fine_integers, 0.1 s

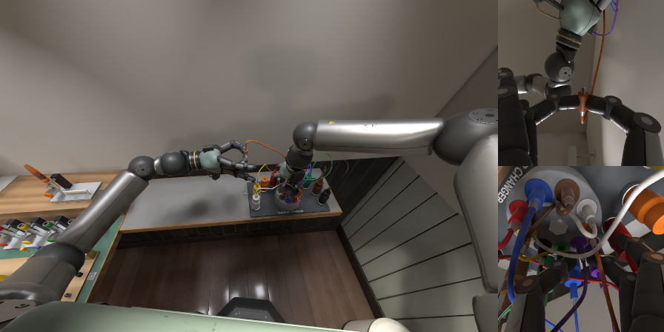R 603 -122 947, 35 -4 -93, 41 90 11, 12, tips 0 -15 144, 23 50 150, 0 15 147, -23 44 147. L 537 46 1146, 24 -97 4, 97 24 4, 4, tips 0 14 129, 23 -88 141, 0 -8 130, -23 -78 145. Base. Camera 135 8 1512, 69 6 -72, 8 -100 0
60267,-12250,94675,6145,27105,492,1179,0,-1460,14425,2303,5027,15021,0,1489,14690,-2303,4425,14680,53724,4575,114587,10266,12553,-10175,414,0,1373,12854,2303,-8756,14100,0,-810,12953,-2303,-7774,14477,0,0,0

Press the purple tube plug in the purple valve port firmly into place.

60301,-12319,94643,6166,27109,484,1845,0,-1960,14525,2303,4327,15021,0,1489,14790,-2303,4459,14681,53747,4582,114577,10267,12556,-10174,0,0,-125,11961,2303,-8915,14026,0,1790,10553,-2303,-7849,14484,1,-5,-5
